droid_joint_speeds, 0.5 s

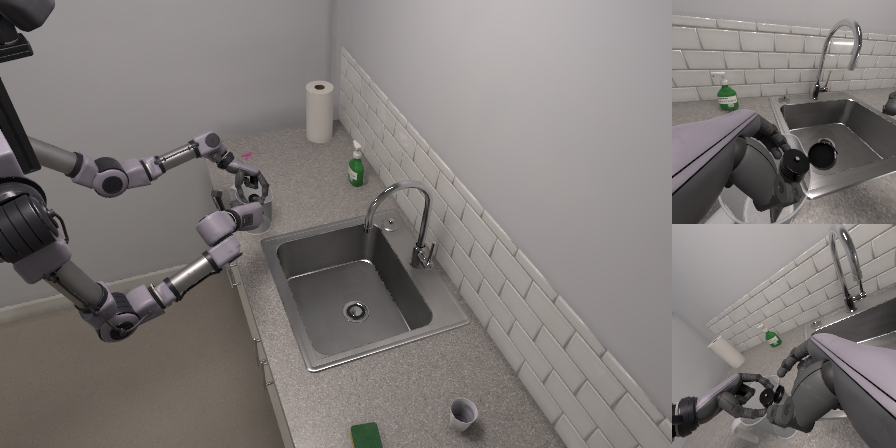R joints 9 -1 95 -145 47 -137, 582 -39 231, 33 85 -41, 90 -41 -14, 24, tips 15 20 125, 23 73 126, 5 44 74, -11 40 66, -27 38 59. L joints 39 -7 58 36 -67 -6, 659 55 142, -18 -58 -79, -96 28 1, 42, tips 15 -17 124, 23 -73 126, 5 -74 125, -12 -43 56, -28 -41 51. Torso joints 736. Base. Camera 66 -1089 1221, 46 56 -68, 79 -61 3

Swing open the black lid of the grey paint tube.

[-0.02, 0.02, 0.05, 0.00, 0.03, 0.03, 0.75, 0.000, 0.000, 0.000, 0.000, 0.000, 0.000, 0.000, 0.000, 0.000, 0.000, 0.000, 0.000, 0.000, 0.000, 0.000, 0.07, 0.07, 0.35, 0.00, -0.36, 0.24, 0.54, 0.000, -0.005, 0.000, 0.001, -0.003, -0.002, 0.000, 0.000, 0.000, 0.000, 0.005, 0.018, 0.001, 0.006, 0.016, 0.000, 0.000, 0.000, 0.000]
